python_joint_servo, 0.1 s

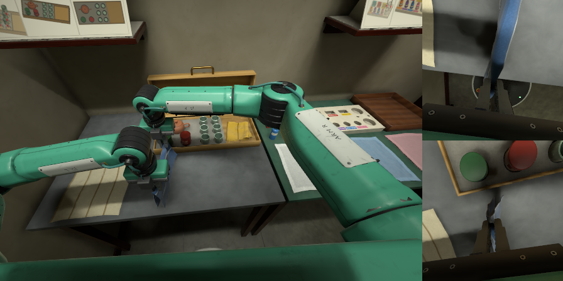R joints 87 -5 -94 75 -93 86 -100, 553 164 131, 1 0 -100, 1 -100 0, 8. L joints 66 46 -76 137 -103 99 -91, 372 162 130, -1 0 -100, 1 -100 0, 8. Torso joints 634. Base. Head -3 49. Camera 131 -3 624, 66 -3 -75, -5 -100 0
right.servo_j([1.510, -0.084, -1.641, 1.310, -1.620, 1.494, -1.749])
right.gripper.move(0.008)
left.servo_j([1.158, 0.809, -1.327, 2.396, -1.805, 1.733, -1.594])
left.gripper.move(0.008)
torso.move(0.634)
base.move(0.000, 0.000, 0.000)
head.move(-0.050, 0.849)

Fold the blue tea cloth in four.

right.gripper.move(0.006)
left.gripper.move(0.006)
